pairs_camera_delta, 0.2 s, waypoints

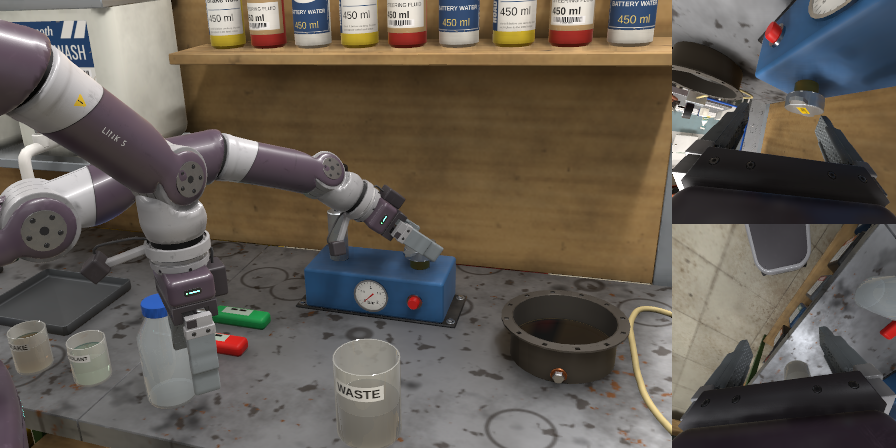R -164 156 792, 5 93 37, -42 -31 85, 94. L 148 29 1187, 78 48 40, -26 -33 91, 94. Camera 619, -5 -93 -37

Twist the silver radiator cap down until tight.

R: position x=+0 y=+0 z=+0 rotation rx=+0.1 ry=+0.0 rz=+0.0 | L: position x=+0 y=+5 z=-32 rotation rx=-0.7 ry=-1.2 rz=+1.6
